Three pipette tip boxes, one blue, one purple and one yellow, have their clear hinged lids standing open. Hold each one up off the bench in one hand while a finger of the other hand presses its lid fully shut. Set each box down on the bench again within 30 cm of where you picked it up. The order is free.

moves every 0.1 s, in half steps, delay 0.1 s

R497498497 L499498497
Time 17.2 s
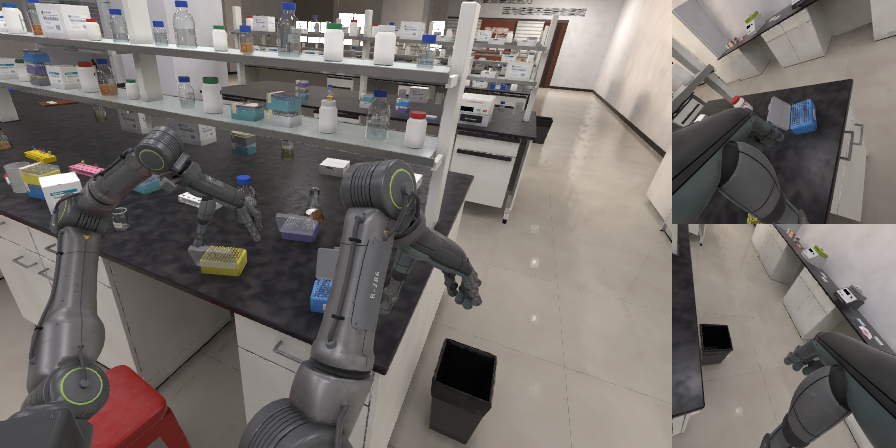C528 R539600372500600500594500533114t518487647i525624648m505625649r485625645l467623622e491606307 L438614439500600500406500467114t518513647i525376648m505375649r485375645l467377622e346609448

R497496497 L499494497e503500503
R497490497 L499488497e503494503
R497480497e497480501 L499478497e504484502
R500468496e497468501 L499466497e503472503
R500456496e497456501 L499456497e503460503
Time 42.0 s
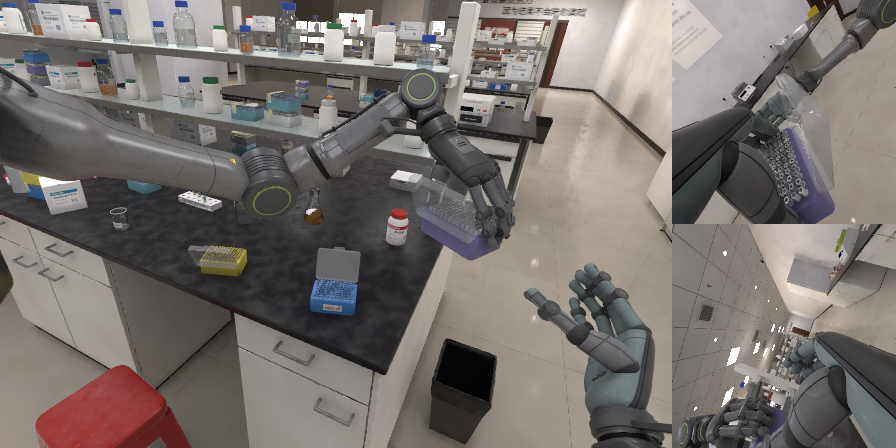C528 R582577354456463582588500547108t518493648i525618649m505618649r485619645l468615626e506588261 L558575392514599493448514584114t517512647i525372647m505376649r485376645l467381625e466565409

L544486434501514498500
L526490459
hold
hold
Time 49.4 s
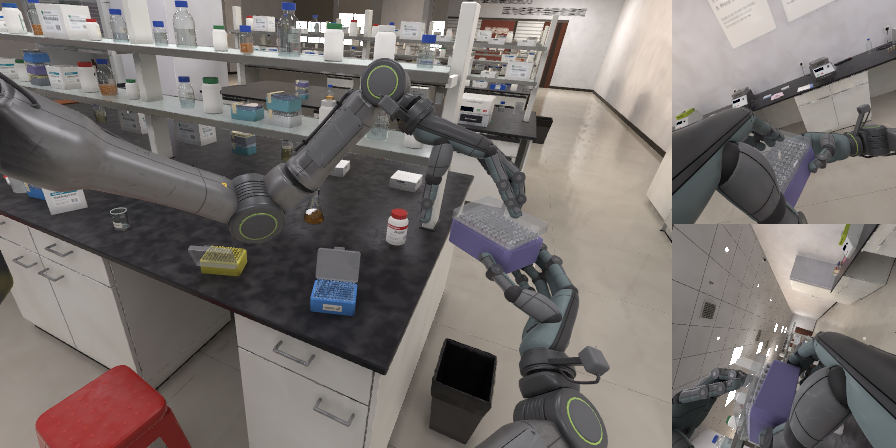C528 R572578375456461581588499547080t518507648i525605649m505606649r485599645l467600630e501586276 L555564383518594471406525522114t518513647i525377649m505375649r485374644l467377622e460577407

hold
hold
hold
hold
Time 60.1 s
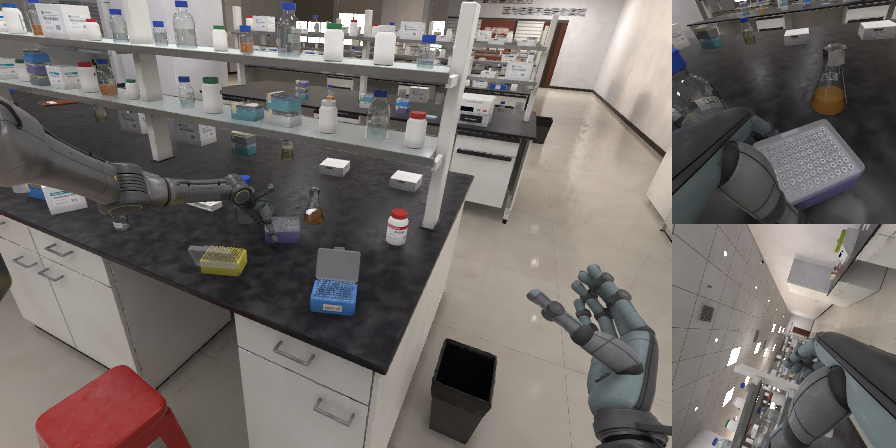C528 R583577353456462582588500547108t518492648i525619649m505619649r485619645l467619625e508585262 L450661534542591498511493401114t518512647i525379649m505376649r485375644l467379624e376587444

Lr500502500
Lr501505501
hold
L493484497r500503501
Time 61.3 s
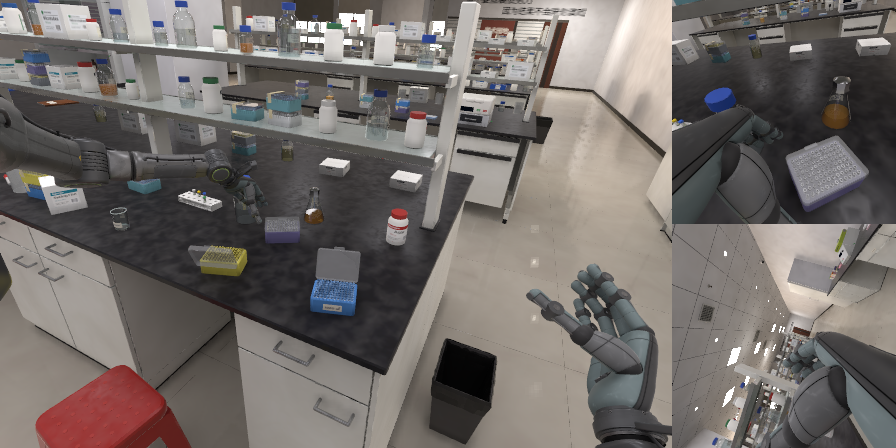C528 R583577353456462581588500547108t518492648i525619649m505619649r485619645l467619625e508585262 L438639530541591499507496400114t518521642i525371647m504367644r485367640l467373620e354575449

L466454458513548505500t500505497i500489493
L468462457513550505500t501502498i500492494
L471468456513552505500i500499498
L470470453513552505500
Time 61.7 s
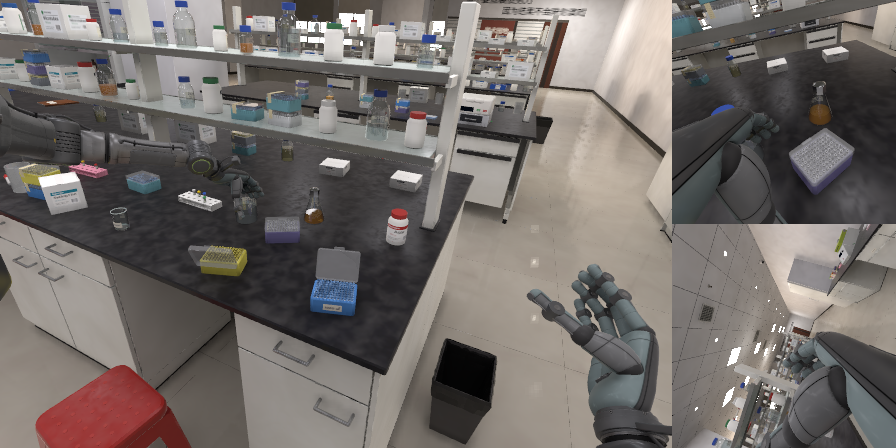C528 R583577353456462582588500547108t518492648i525619649m505619649r485619645l467619625e508585262 L432632523537593495481502402114t518527638i525359639m504360639r485360635l466363612e340563450

L470474451514550503500i500502500
L470476451514550503500
L471480449514550503500
L471482449515550506500
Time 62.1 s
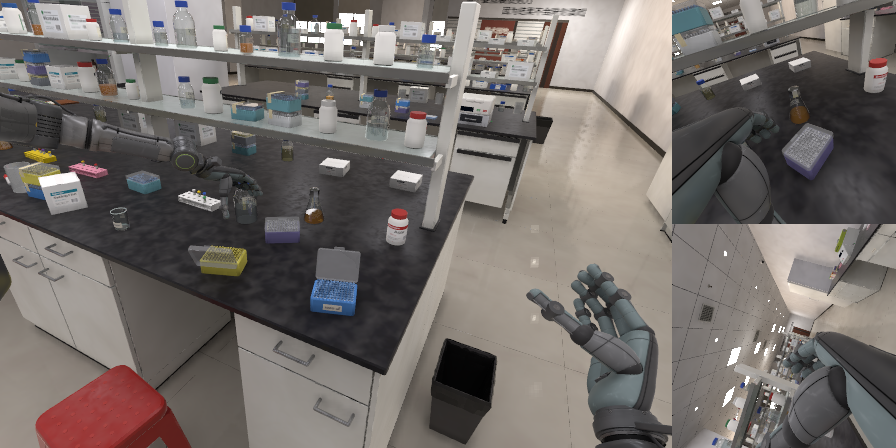C528 R583577353456462582588500547108t518492648i525619649m505619649r485619645l467619625e508585262 L428629516533594492455508411114t517527637i525361639m504360639r485360635l466363612e332552450

L474484448516548504500
L475486451514546503500
L476490453512544503500
L478492454511542505500
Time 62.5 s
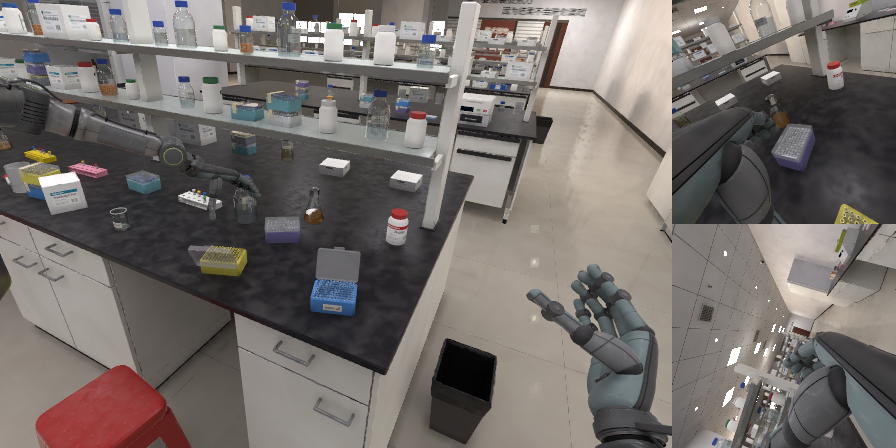C528 R583577353456462582588500547108t518492648i525619649m505619649r485619645l467619625e508585262 L424627508528596492433514427114t517527637i525361639m504360639r485360635l466363612e327544450

L480494455511540505500
L481496456511540505500
L481498456511542505500
L481500456513544505500
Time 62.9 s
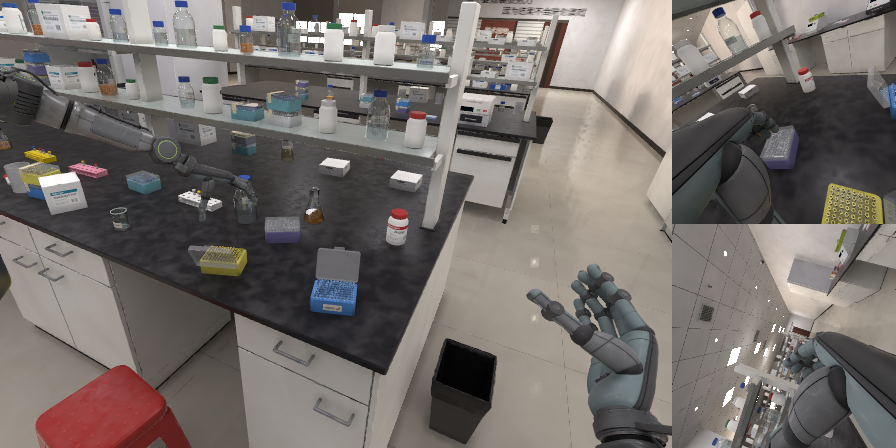C528 R583577353456462582588500547108t518492648i525619649m505619649r485619645l467619625e508585262 L420627501524597492418516444114t517527637i525361639m504360639r485360635l466363612e325538449

L482502454514546503500
L481508451514548503500
L481512451514548503500
L482516454513550505500
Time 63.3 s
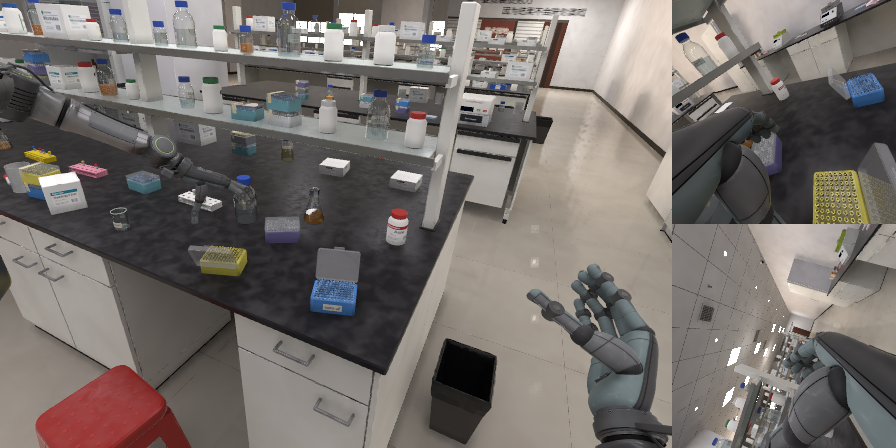C528 R583577353456462582588500547108t518492648i525619649m505619649r485619645l467619625e508585262 L418628494519598494407517467114t517527637i525361639m504360639r485360635l466363612e324536449

L483522456513550505500
L486532460513550505500
L490548461513546505500
L493570465509534504500
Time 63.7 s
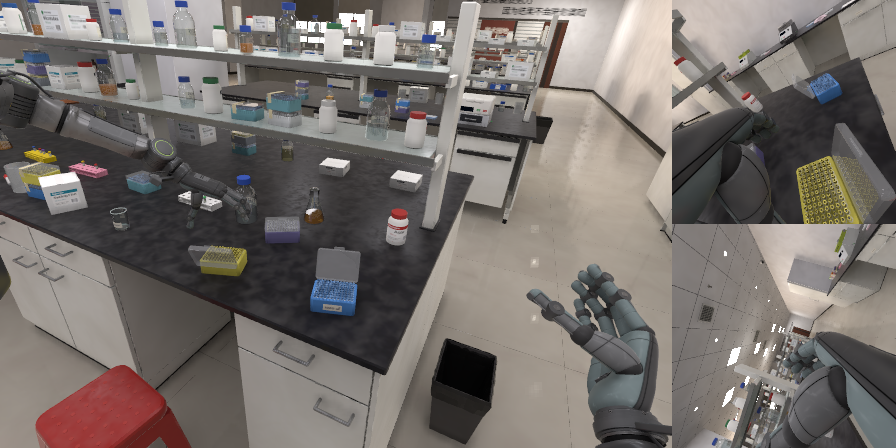C528 R583577353456462582588500547108t518492648i525619649m505619649r485619645l467619625e508585262 L416632488515599497401515495114t517527637i525361639m504360639r485360635l466363612e323539448

L500582470506520502500
L503582477504510502500
L503564486
L503538493
